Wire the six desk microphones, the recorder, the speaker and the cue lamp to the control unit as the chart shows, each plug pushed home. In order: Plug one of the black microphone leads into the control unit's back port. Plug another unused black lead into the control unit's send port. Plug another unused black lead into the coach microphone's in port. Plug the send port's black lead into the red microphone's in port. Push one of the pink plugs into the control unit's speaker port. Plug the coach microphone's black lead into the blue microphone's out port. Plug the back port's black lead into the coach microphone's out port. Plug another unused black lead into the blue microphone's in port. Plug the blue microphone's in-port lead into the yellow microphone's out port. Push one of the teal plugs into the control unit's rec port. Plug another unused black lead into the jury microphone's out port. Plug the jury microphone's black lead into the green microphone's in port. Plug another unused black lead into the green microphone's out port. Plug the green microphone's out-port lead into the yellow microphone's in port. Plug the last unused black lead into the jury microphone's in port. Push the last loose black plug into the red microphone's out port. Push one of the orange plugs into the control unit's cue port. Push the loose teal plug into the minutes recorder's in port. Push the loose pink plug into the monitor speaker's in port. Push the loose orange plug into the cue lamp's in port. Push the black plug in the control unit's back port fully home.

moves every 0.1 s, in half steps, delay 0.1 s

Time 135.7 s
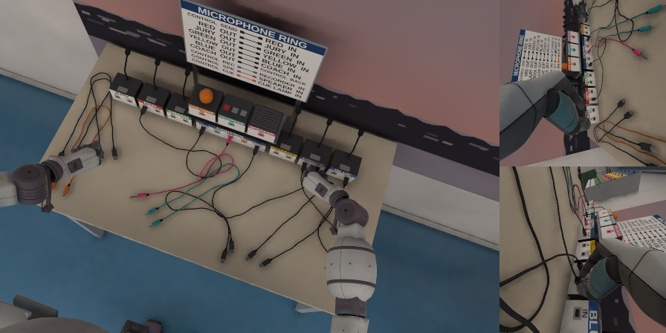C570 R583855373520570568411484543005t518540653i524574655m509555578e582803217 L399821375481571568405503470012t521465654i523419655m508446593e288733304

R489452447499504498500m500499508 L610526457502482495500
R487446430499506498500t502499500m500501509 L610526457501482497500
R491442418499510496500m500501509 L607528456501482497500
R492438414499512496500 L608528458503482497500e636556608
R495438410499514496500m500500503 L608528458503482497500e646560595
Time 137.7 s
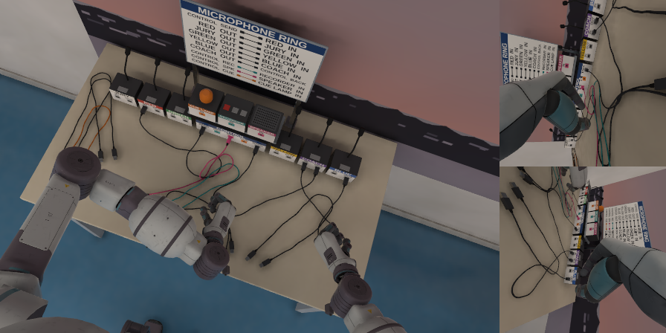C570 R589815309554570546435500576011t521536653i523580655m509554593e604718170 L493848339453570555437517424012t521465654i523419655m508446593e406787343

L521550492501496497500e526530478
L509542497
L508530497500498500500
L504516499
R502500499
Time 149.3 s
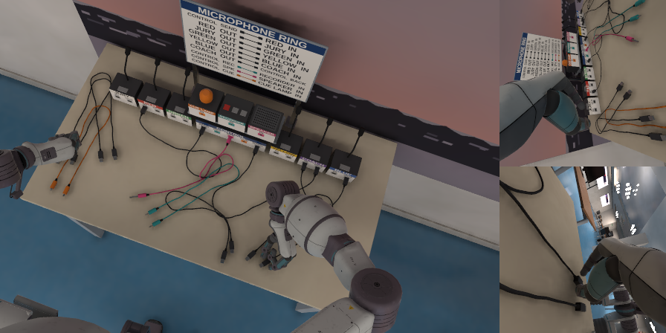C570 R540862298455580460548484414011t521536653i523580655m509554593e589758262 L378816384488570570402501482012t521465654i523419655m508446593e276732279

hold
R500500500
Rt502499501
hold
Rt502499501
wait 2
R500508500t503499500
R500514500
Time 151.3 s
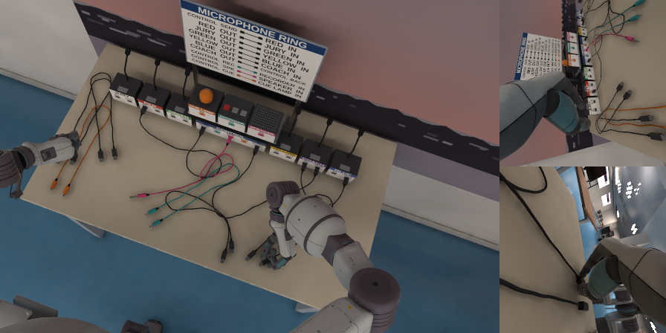C570 R540864298454580461548484413003t517541653i524575655m509554593e589758262 L378816384488571570402501482012t521465654i523419655m508446593e276732279

Rt505502500i501497499
Rt506509498i502491497m500500497
Rt506515495i502485494m500499496
Rt506517495i502485495m500499496
Rt506517495i502484495m500500496
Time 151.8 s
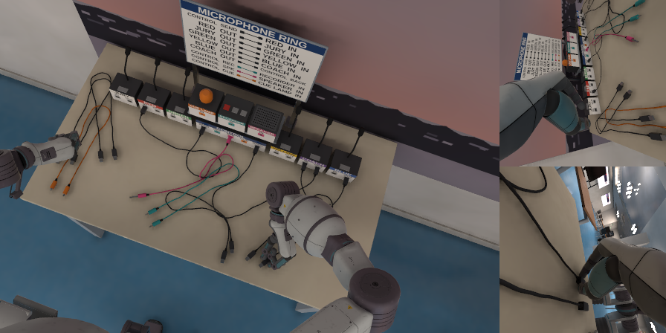C570 R540864298455580460548484414000t516542652i524572654m509553589e589759262 L378816384488571570402501482012t521465654i523419655m508446593e276732279

Rt507517495m500500496
Rm500500496
Rm500500496
hold
R501498497500502500500m500500496
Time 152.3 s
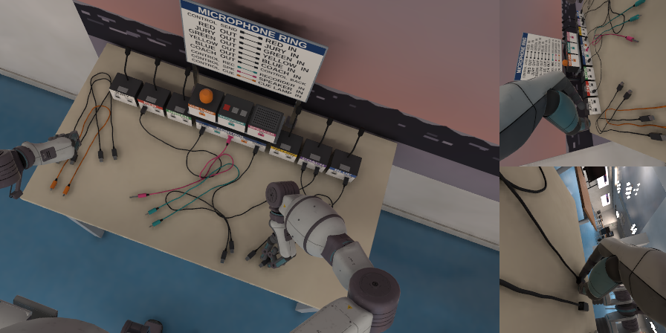C570 R540864298455580460548484414000t516542652i524571655m509554583e589759262 L378816384488570570402501482012t521465654i523419655m508446593e276732279

R501490497500504500500
R502478499500510500500
R505468502500516500500t505512497i502490497m500501498
R509468507498526501500t505508498i501495498
R512474510498532501500t504508498m500502499
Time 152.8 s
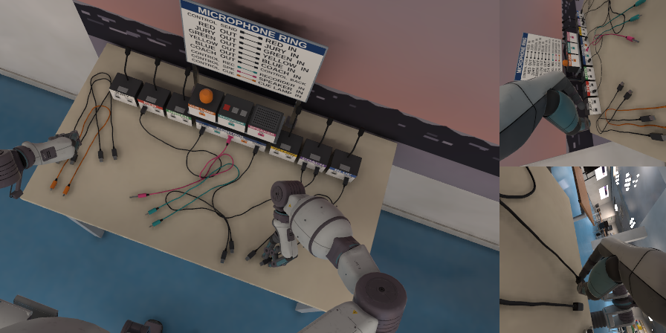C570 R541858299451580466537484409002t519541653i524572655m509555579e592756258 L378815384488570570402501482012t521465654i523419655m508446593e276732279

R517480511500536500500t503509498i501493498
R519480512500538500500t502508498
R520480514500540500500
R517482513501540502500
R518482515501540502500t502509498i501491497e518488461
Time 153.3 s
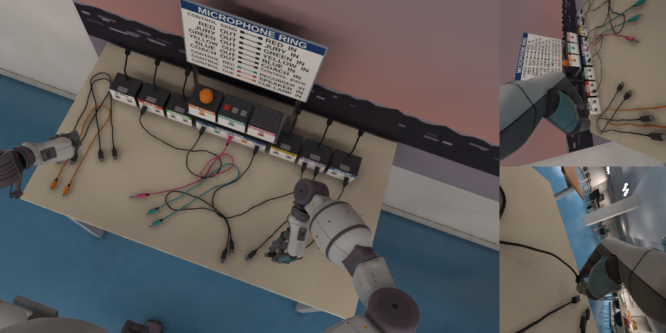C570 R545853303442580484504484401002t520542653i524573655m509556579e597754248 L378816384488570570402501482012t521465654i523419655m508446593e276732279

R521484516499540503500t501508498
R523486521501540502500t501510497i501490497
R529494526500540500500t502513496i502489496
R531496533500540500500t503514496i502487496
R535500538501540502500t503512497i502489497
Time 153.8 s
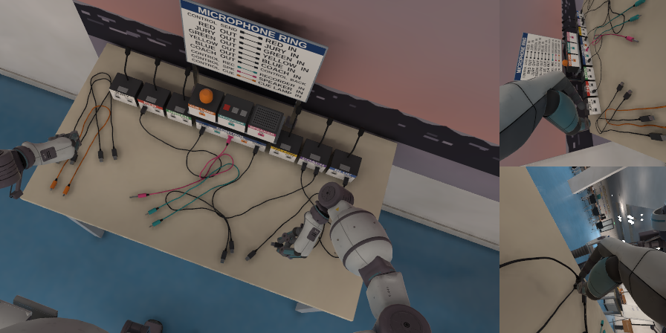C570 R551850310441580505469483406002t518542653i525572655m509556579e600753240 L378816384488570570402501482012t521465654i523419655m508446593e276732279

R536502540501540502500t503513496i502487496
R538502539500540500500t503515496i502485495
R538502539502540499500t503517495i502483494
R536502540502540499500
R536502540502540499500e506498483
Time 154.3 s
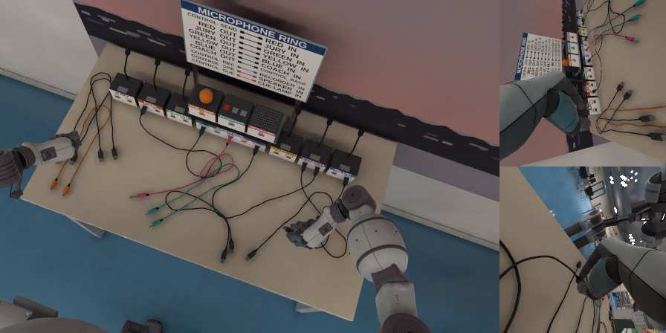C570 R561850322446580526438483423001t518542653i524572655m509556579e601754236 L378816384488570570402501482012t521465654i523419655m508446593e276732279

R534502541503540501500i503484494e506498483
R534502541503540501500
R534504541500542500500
R534502541500542500500
R534500541502540499500
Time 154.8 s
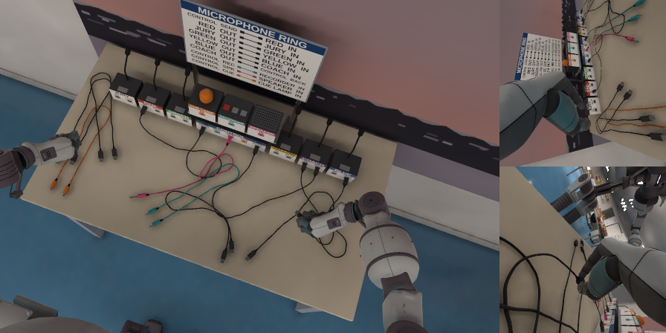C570 R570851333459580543415483450001t517542653i525572655m509556579e602755232 L378816384488570570402501482012t521465654i523419655m508446593e276733279

R534502541502540499500
R535502543502540499500
R534502541502540499500
R533502543502540499500
R531502544502540499500
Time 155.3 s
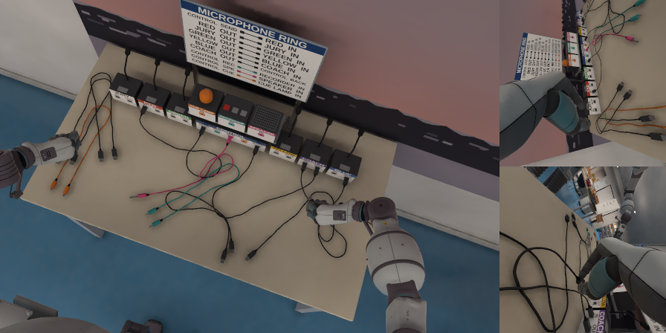C570 R580851345477581555403484483001t517542653i525572655m509556579e603755228 L378816384488570570402501482012t521465654i523419655m508446593e276733279

R531502544502540499500
R530502542502540499500e503496490
R530502542502540499500
R530506542502536499500
R531512538502532499500t506517495
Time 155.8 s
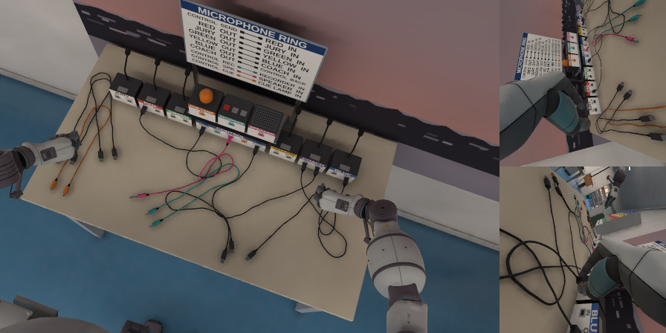C570 R590852357497581559403484517001t517542653i525572655m509556579e603756228 L378816384488570570402501482012t521465654i523419655m508446593e276733279

R527520533502526499500
R523522528502520499500
R516520522502514499500
R511512513501508497500
R504506505t504515496i501487496
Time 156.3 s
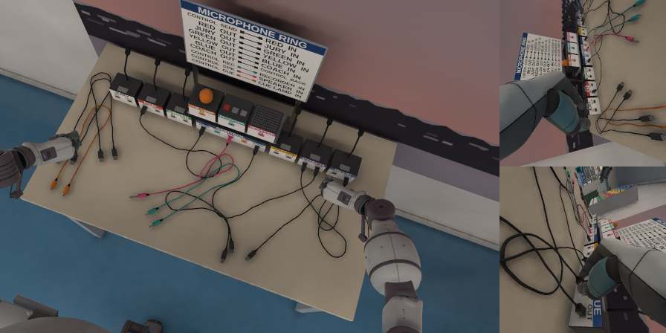C570 R596856363507580559407484533001t518542653i525572655m509556579e602759230 L378816384488571570402501482012t521465654i523419655m508446593e276733279

Rt504509498i500493498m500500499
Rt504507498i500494498
hold
hold
Rt502508498
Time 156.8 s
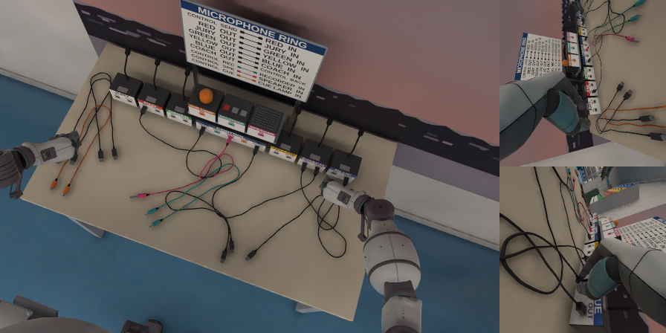C570 R596857363508580560407484533002t519541653i524573655m509556578e602759230 L378816384488570570402501482012t521465654i523419655m508446593e276733279

R501500502500502500500
R502502506499504498500
R502504510499506496500
R502504516
R505502519499504498500
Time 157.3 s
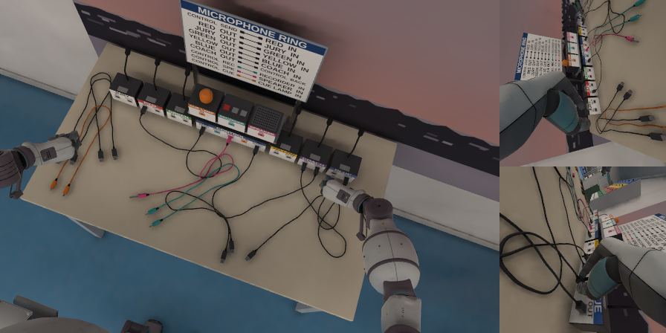C570 R597857365511580559408486536002t519541653i524573655m509556578e601759232 L378816384488570570402501482012t521465654i523419655m508446593e276733279

R507502519
R508500516
Rt500509498i501492498m500500501
R503500508t500510497i502490497
Rt500512496i502488496
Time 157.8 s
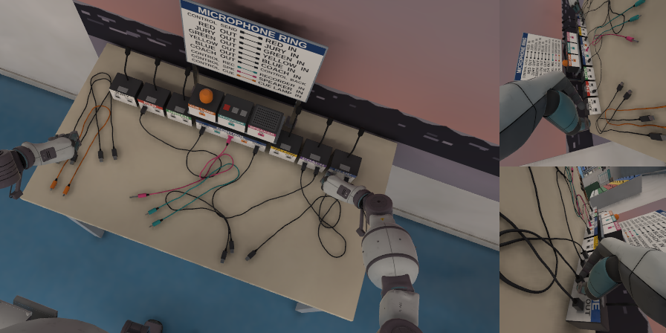C570 R598857368512580558408486537002t519542653i524573655m509556579e600759234 L378816384488570570402501482012t521465654i523419655m508446593e276733279

Rt500514496i502486495
Rt501515496i502485495
Rt501520493i503480492
R503502508t503531488i505471487
R504502511t504532487i506470486
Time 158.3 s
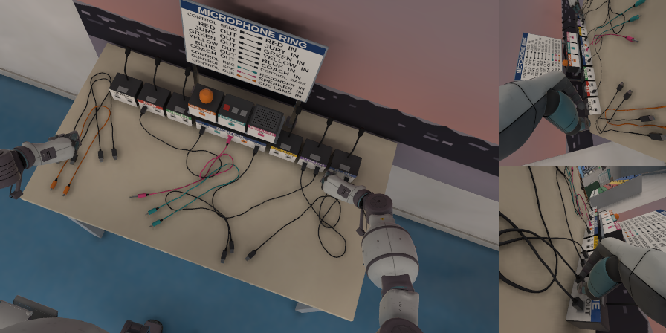C570 R598857368512580558408486537001t518543652i525572654m509556579e600760235 L378816384488570570402501482012t521465654i523419655m508446593e276733279

R504502516i505470486
R505502519
R506502521
R506504521500500500500t506531488i505469486
hold
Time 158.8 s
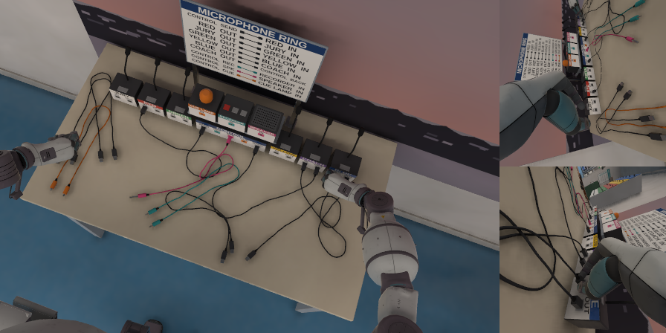C570 R598857370511581558408486537000t519543652i525572654m509556579e600760237 L378815384488570570402501482012t521465654i523419655m508446593e276733279

hold
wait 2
R500502506t505527490i504473488
R497500499t504524491i503476490
Rt504522492i503478491
R498500501t505521493i504480492
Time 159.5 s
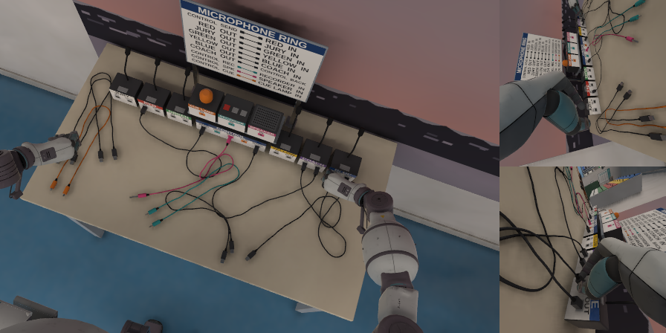C570 R598857370512581558408486537001t519542652i524572654m509556579e600760236 L378816384488570570402501482012t521465654i523419655m508446593e276733279

Rt505520494i503481493
Rt505519494i503482493
Rt503512497i502488496
Rt501504499i501496499
R501500502t500501500i501500500
Rt500500499i500501500
hold
Rt500499500i499501500
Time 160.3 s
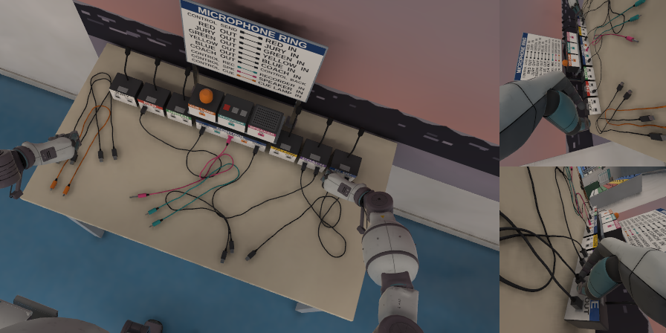C570 R598857370512580558408486537004t519540652i525574655m509556579e600760236 L378816384488570570402501482012t521465654i523419655m508446593e276733279

Rt500498500i499503499
Rt501495500i499506499m500499503
Rt502495500i499506500m500498505
Rt502498501m500499509
Rm500501506
R500498500m500500504
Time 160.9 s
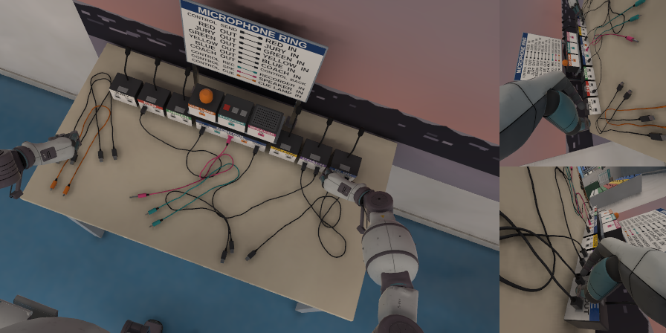C570 R598857370512580558408486537012t520535653i523580655m509554586e600760236 L378816384488570570402501482012t521465654i523419655m508446593e276733279

R500496500m499500503
R498486494t501500500
R493476486m500500503
R488468473500496500500m500500503
R479468461500490500500
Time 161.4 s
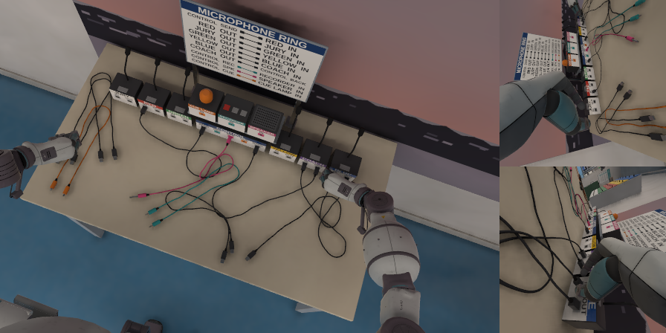C570 R597853368512580558408486537011t521535653i523581655m509554591e602756232 L378816384488570570402501482012t521465654i523419655m508446593e276733279

R473476455500480500500
R466484455500472500500
R461492459499466503500
R460496461499462503500e501494502
R458498462499460503500e499494509
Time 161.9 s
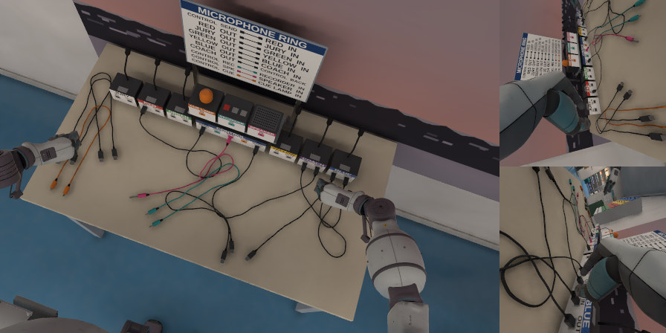C570 R589849357499580560402486516011t521535653i523581655m508554592e604753226 L378816384488570570402501482012t521465654i523419655m508446593e276733279

R458498462500460500500
R458500460498460501500
R456500461498458501500
R456500461498458501500
R456500463498460501500
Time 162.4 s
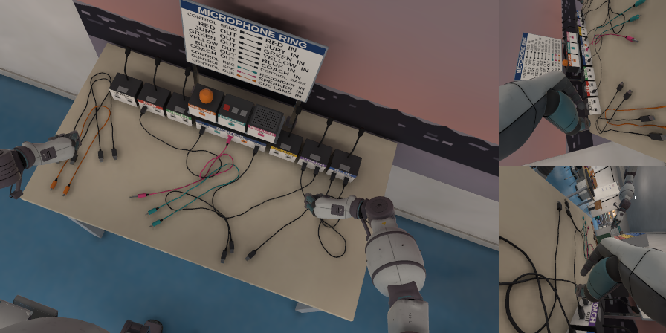C570 R577848346478580556403486481012t521535653i523581655m508554592e604753228 L378816384488570570402501482012t521465654i523419655m508446593e276733279

R456498463498460501500
R456498463498460501500
R457498465498460501500
R455500465498460501500
R455500463498458501500e493496528
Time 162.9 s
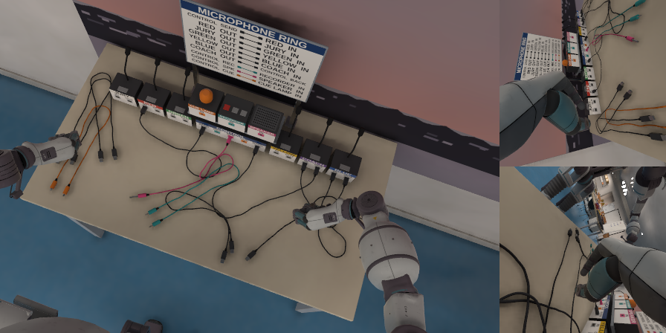C570 R565848336460580545415486449012t521535653i523581655m508554592e603753232 L378816384488570570402501482012t521465654i523419655m508446593e276733279

R455500463498458501500e492494531
R455498465498460501500
R455498465498460501500
R455500463498460501500
R453498464498460501500
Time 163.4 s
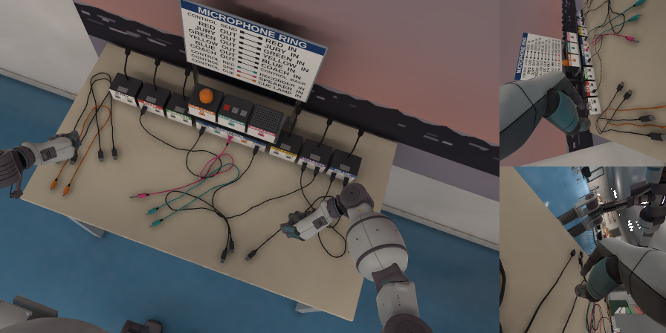C570 R553847325447580528438486423012t521535653i523581655m508554592e601752238 L378816384488571570402501482012t521465654i523419655m508446593e276732279

R453498464498460501500
R453500466498458501500
R457500469498458501500
R460500472497460499500e487494539
R468500478499460498500
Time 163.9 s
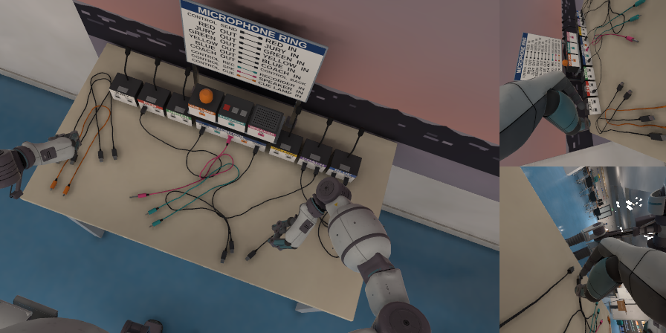C570 R541847315440580507470485406012t521535653i523581655m508554592e599752246 L378816384488570570402501482012t521465654i523419655m508446593e276732279

R476502486500460500500
R479504491498460501500
R483504494497460499500
R483504495499460498500
R485506493499460498500
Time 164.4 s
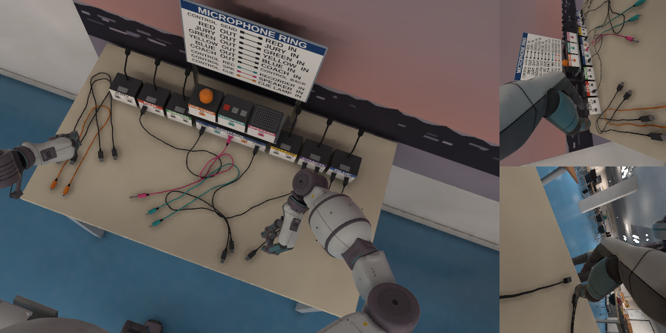C570 R536847311442580485504485401012t521535653i523581655m508554592e594752257 L378816384488570570402501482012t521465654i523419655m508446593e276732279

R483506494497462499500
R483504494497462499500e476496545
R483504494499460498500e475484548
R482506492500460500500e473472553
R482508492500462500500e471476549
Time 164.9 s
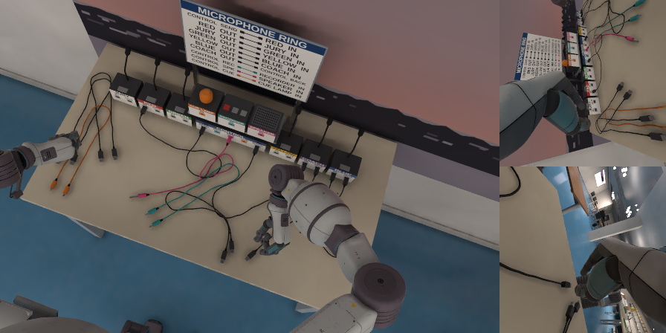C570 R532849308451580465538484409012t521535653i523581655m508554592e587750268 L378816384488570570402501482012t521465654i523419655m508446593e276732279

R482516492499464498500
R481526490499468498500
R481536490499472498500
R486536490500478500500
R489528493502484499500
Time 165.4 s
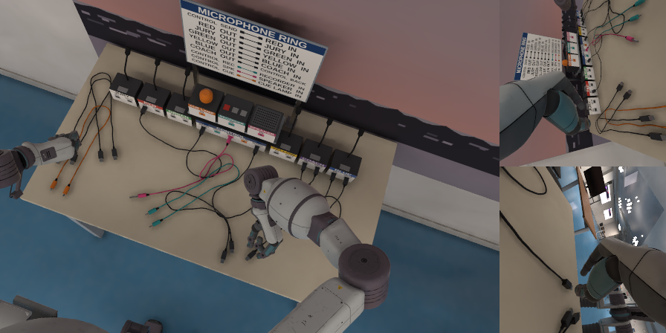C570 R528855305463579452563484424012t521535653i523581655m508554592e580752277 L378816384488571570402501482012t521465654i523419655m508446593e276732279

R494516496
hold
R500502500500500500500
hold
hold
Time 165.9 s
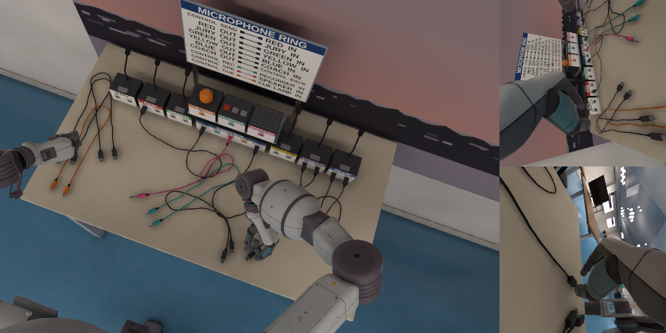C570 R527858304465580451567484427012t521535653i523581655m508554592e579753278 L378816384488570570402501482012t521465654i523419655m508446593e276732279

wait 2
R502502499
R503506501
R503510501
R501512502
R500512500
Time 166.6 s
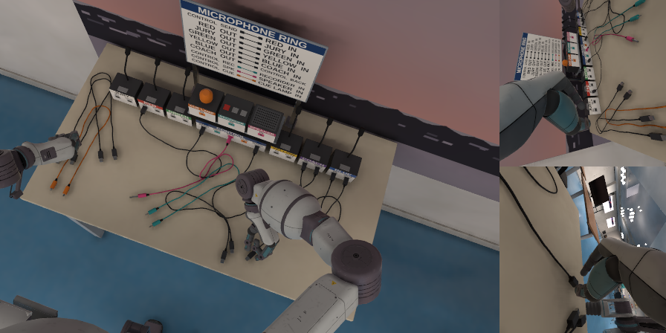C570 R527859305465580451567484427012t521535653i523581655m508554592e579754278 L378816384488570570402501482012t521465654i523419655m508446593e276732279

R500512500
R500510500
R500510500
R500508500
R500506500
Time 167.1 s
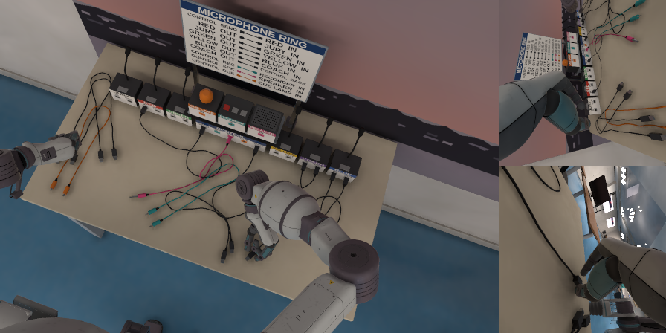C570 R527862304465580451567484427012t521535653i523581655m508554592e578756278 L378816384488570570402501482012t521465654i523419655m508446593e276732279

R500506500
R500506500
R500500500
hold
Rt502499500
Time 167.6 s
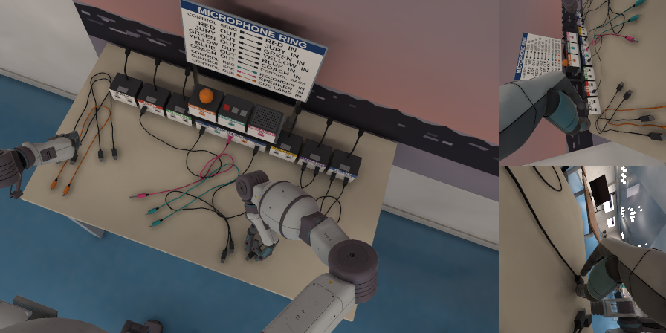C570 R527863305465580451567484427011t520536653i523581655m508554592e578756278 L378816384488570570402501482012t521465654i523419655m508446593e276732279

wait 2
R500500500
R500502500t502500500
R500508500
R500512500
Rt503499501
R501510497
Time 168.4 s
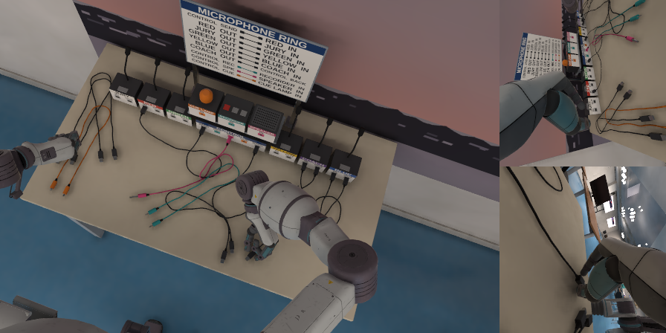C570 R527863305465580451567485427010t519537652i523581655m508554592e578756279 L378816384488570570402501482012t521465654i523419655m508446593e276732279

Rt505498501
Rt506497501
Rt505501501i500499500
Rt504503501i500496501
Rt503504500i500496500
R498508494t504505500i501495500
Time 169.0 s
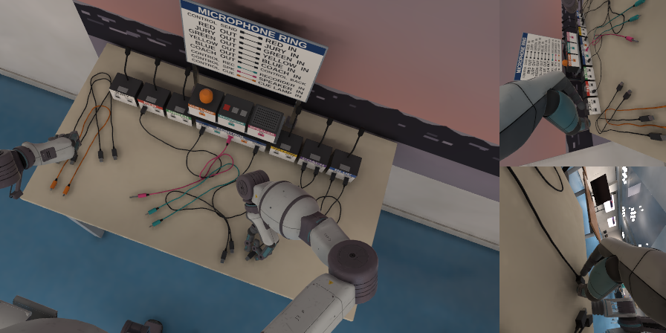C570 R527863305465580451567485427008t518538653i523579655m508554592e578756278 L378816384488571570402501482012t521465654i523419655m508446593e276732279

Rt504505500i501494500
hold
Rt504501500i500498499
Rt505508498i501493497m500500499
Rt505514496i502487495m500499496
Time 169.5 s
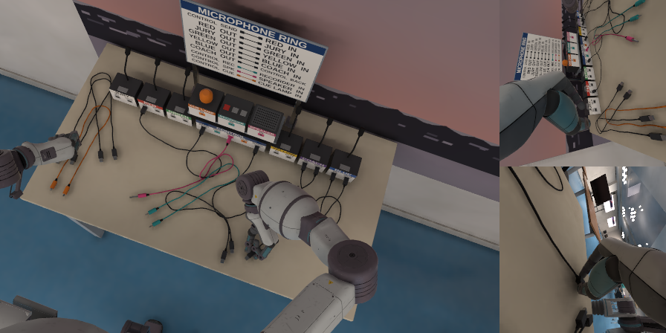C570 R527863305465580451567485427003t517541653i524574655m508554593e578756278 L378816384488570570402501482012t521465654i523419655m508446593e276732279

Rt506518494i503484494
Rm500500496
Rt506516495i502485495m500500496
Rm500500496
Rm500500496
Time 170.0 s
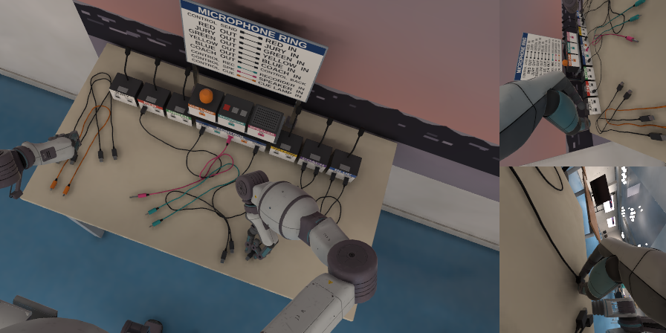C570 R527864305465580451567484427000t517542652i524572654m508554586e578756279 L378816384488570570402501482012t521465654i523419655m508446593e276732279

hold
Rm500500496
R501496497499502498500
R501488497499506498500m500501497
R502476499500512500500i502486495
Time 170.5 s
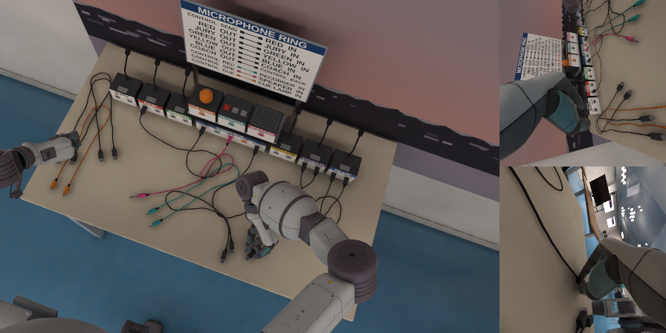C570 R527863305465580451566484426001t518542652i524572654m509554581e578756278 L378816384488571570402501482012t521465654i523419655m508446593e276732279

R503470503498518501500t504511497i501491497m500501498
R507472506498526501500t504507499i501495499m500501498
R508478510500532500500m500501499
R510484511500536500500t503509498i501492498
R509486514501538502500t502507498i501493498
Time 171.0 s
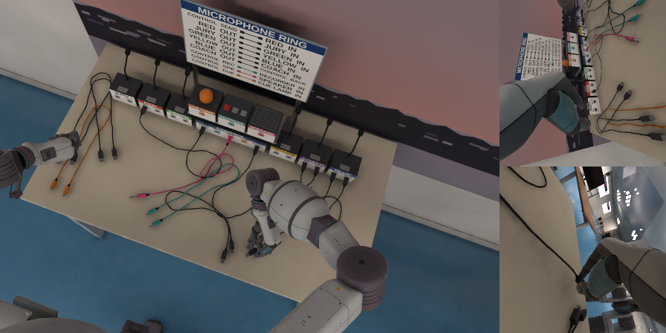C570 R528857306456580460548483414002t520542653i524574655m509556578e584754272 L378816384488570570402501482012t521465654i523419655m508446593e276732279

R509488512501540502500i501492498
R509488512500540500500t502509497i502491497
R510488511498538501500t501508498i501493498e522494468
R509486512499538503500i501492498e522492466
R509486512501540502500t502509498
